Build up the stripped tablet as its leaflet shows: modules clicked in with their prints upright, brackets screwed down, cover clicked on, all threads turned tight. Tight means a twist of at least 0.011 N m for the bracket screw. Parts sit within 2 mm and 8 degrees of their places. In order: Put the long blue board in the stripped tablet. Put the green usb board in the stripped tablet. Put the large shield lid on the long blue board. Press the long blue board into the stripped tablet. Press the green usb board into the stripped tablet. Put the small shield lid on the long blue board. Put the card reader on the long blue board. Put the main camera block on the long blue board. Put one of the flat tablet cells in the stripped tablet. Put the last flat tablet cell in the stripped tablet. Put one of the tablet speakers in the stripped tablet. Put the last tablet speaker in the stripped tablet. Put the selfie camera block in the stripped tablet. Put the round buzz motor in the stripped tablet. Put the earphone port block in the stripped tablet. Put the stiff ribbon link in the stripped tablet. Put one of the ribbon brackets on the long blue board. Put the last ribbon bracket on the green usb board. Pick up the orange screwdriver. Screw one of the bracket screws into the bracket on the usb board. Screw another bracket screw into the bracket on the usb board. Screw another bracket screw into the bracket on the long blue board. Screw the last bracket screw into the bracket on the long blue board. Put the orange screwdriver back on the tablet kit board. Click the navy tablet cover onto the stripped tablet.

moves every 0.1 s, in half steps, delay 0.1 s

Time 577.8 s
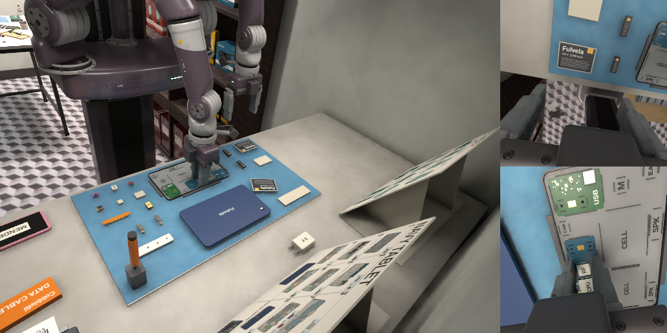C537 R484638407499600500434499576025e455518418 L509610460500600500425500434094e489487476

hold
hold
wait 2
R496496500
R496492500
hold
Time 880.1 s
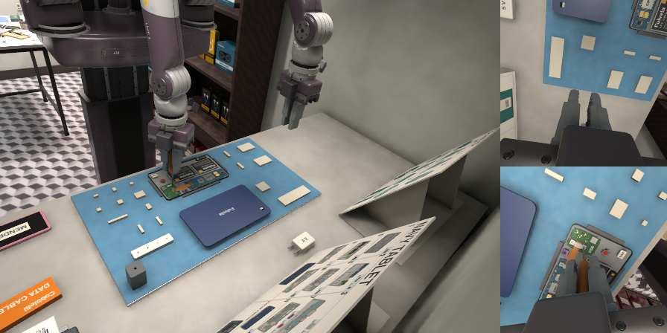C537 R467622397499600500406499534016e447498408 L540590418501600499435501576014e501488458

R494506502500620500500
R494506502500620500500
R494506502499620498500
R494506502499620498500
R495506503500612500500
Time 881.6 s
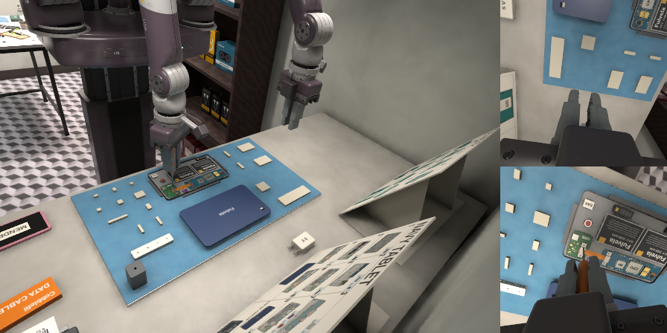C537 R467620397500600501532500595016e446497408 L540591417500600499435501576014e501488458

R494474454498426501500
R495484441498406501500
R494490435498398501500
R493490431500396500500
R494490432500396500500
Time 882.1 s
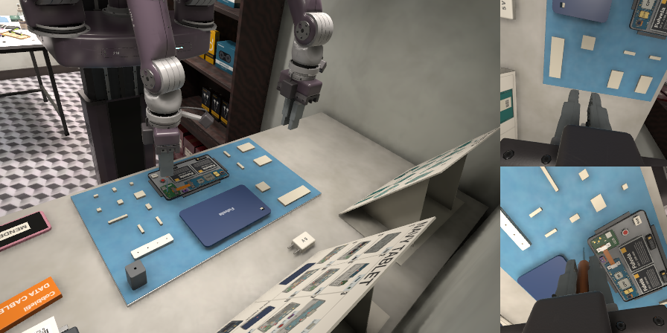C537 R466614383499600500457499590016e441493403 L540590417500600499435501576014e501488458

R494490432499396498500
R493492433497396499500
R493490433498396501500
R494490432498396501500
R494490432500396500500
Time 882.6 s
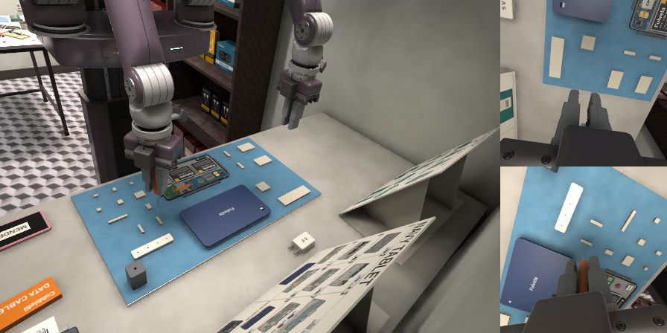C537 R465611364500600500401500514016e437495393 L540590418501600499435501576014e501488458

R494490432500396500500
R494492435498396501500
R494492435498398501500
R493496433498408501500
R494502435499426498500
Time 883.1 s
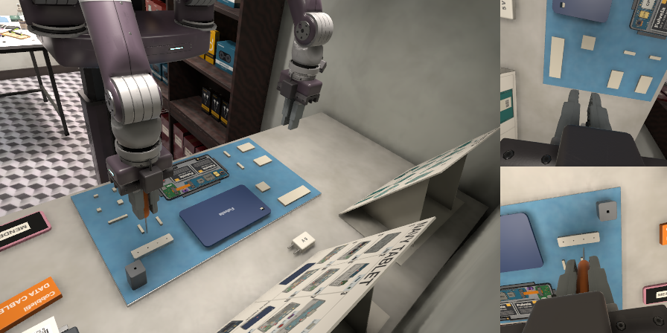C537 R465609345499600501432500426016e434500385 L540590417501600499435501576014e501488458

R494508439499456498500
R492512443
R494512458
R494508473
R495504489
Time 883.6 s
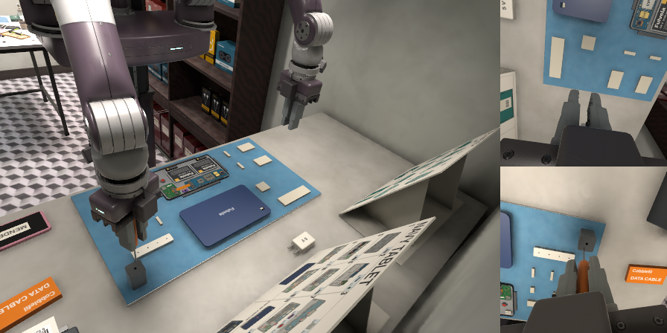C537 R464611330500600501455501411016e432510377 L540590417501600499435501576014e501488458

hold
hold
R497504502
R497508502
R496508500
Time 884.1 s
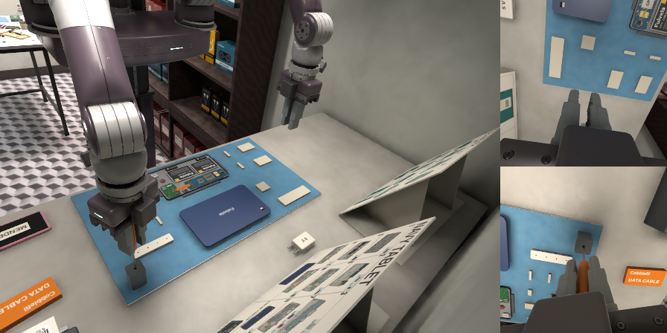C537 R464612329500600500454500411016e432511376 L540590418501600499435501576014e501488458

R496508500
R495508503
R495506503
R497504502
hold
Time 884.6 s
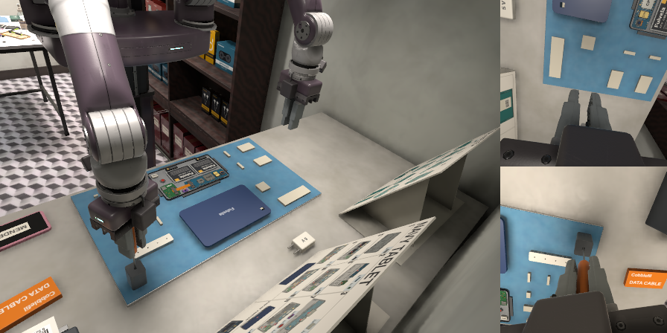C537 R464614329500600500454500411016e433513376 L540590418501600499435501576014e501488458

hold
R497518502500500500500
R497534502
R495548503
R494560502
R492564503
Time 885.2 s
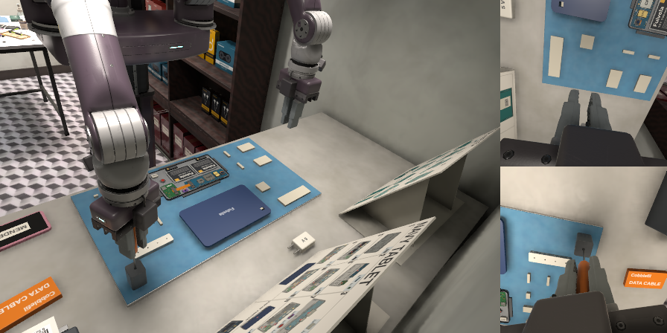C537 R464614329499600499455499411017e433515376 L539590419501600499435501576014e501488457

R492560503
R498506494500500500500
hold
hold
hold
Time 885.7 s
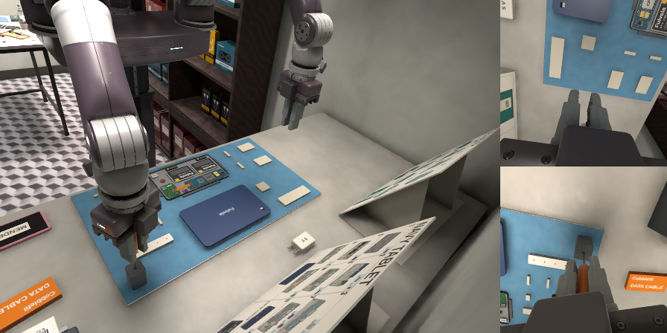C537 R465616329499600502454502411016e433517375 L540591417501600500435501576014e501488457

L495500503
R497504499
R496502500
R496500500
R496498500497500499500
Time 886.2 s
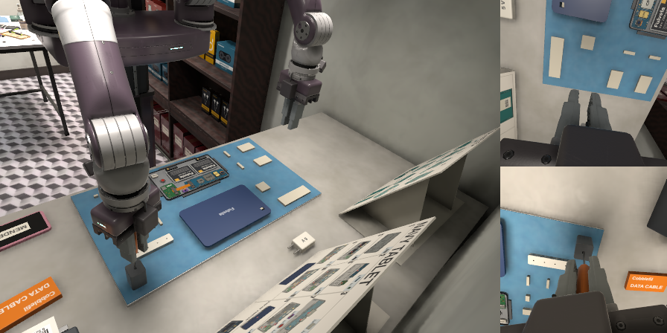C537 R465616329500600500454500411016e433516376 L539591418500600499435501576014e501488458

R496494500
R497490499
R497490502
R497494502
hold
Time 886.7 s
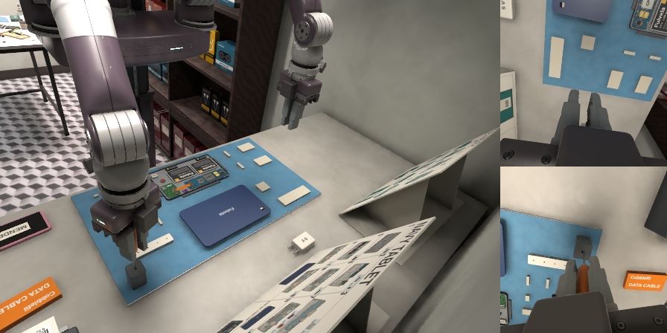C537 R465614329500600499454499411016e433514376 L539591418500600499435501576014e501488458

hold
R493500504501500497500
R493500507500500496500
R493500507500500496500
R493502504500500496500
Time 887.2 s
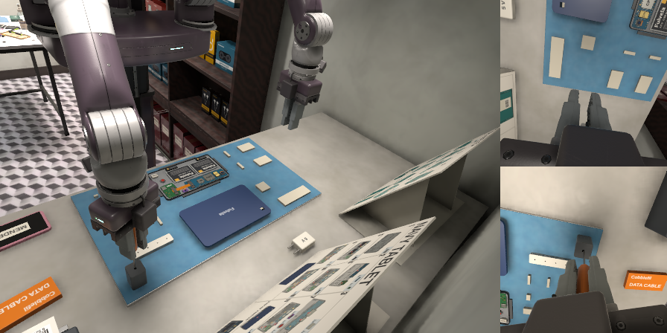C537 R465614329501600499454500411016e432512376 L540591418500600499435501576014e501488458

hold
R496504500
hold
R495502503
hold
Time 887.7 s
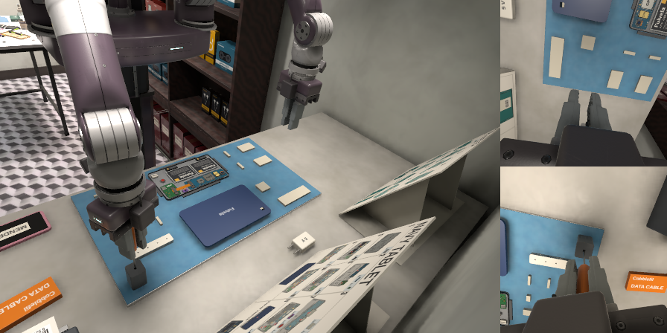C537 R464615329503600499454501411016e432512376 L540591418500600499435501576014e501488458

hold
hold
R496502500
R496504500
R497506502
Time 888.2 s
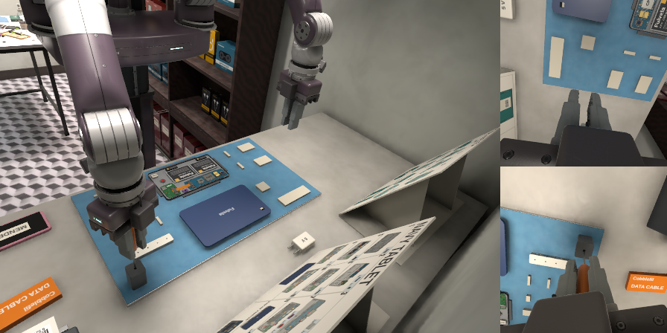C537 R464615329503600499454501411016e432512376 L539591418500600499435501576014e501488458

R497504502
R497504502
R496504500
R496504500
R496504500
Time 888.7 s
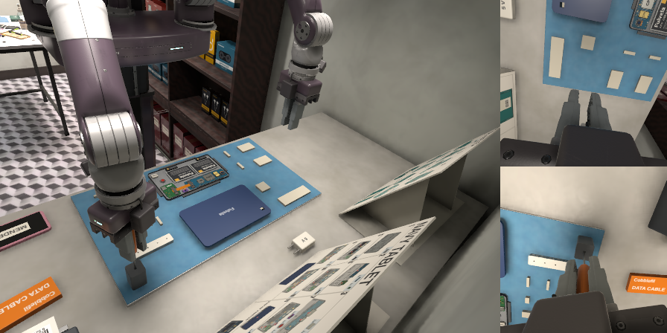C537 R464616329503600499454500411016e432513376 L539591418500600499435501576014e501488458

hold
hold
hold
R497504502
R497508502
R497514502
